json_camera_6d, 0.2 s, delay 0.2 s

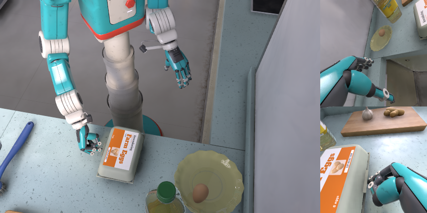R -170 125 863, 78 46 42, -46 88 -10, 0, tips 14 29 53, 12 30 82, 4 29 49, -6 26 44, -15 26 40. L 40 -85 861, -1 56 83, -56 -69 46, 63, tips 10 8 81, 14 -69 82, 3 -70 83, -8 -70 80, -19 -69 68. Camera 1626, 2 -56 -83
{"right": {"position": [-0.170, 0.125, 0.863], "rotation": [0.420, 0.114, -0.900, -0.461, 0.881, -0.104], "gripper": 0.000, "thumb": [0.014, 0.029, 0.053], "index": [0.012, 0.030, 0.082], "middle": [0.004, 0.029, 0.049], "ring": [-0.006, 0.026, 0.044], "little": [-0.015, 0.026, 0.040]}, "left": {"position": [0.040, -0.085, 0.861], "rotation": [-0.827, 0.458, -0.325, -0.562, -0.690, 0.457], "gripper": 0.063, "thumb": [0.010, 0.008, 0.081], "index": [0.014, -0.069, 0.082], "middle": [0.003, -0.070, 0.083], "ring": [-0.008, -0.070, 0.080], "little": [-0.019, -0.069, 0.068]}}

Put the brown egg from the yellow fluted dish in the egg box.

{"right": {"position": [-0.157, 0.110, 0.836], "rotation": [0.421, 0.114, -0.900, -0.461, 0.882, -0.104], "gripper": 0.000, "thumb": [0.013, 0.030, 0.053], "index": [0.011, 0.032, 0.082], "middle": [0.004, 0.029, 0.049], "ring": [-0.007, 0.027, 0.044], "little": [-0.014, 0.026, 0.039]}, "left": {"position": [0.040, -0.085, 0.861], "rotation": [-0.827, 0.458, -0.326, -0.562, -0.689, 0.458], "gripper": 0.063, "thumb": [0.010, 0.008, 0.081], "index": [0.014, -0.069, 0.082], "middle": [0.003, -0.070, 0.083], "ring": [-0.008, -0.070, 0.080], "little": [-0.019, -0.069, 0.068]}}
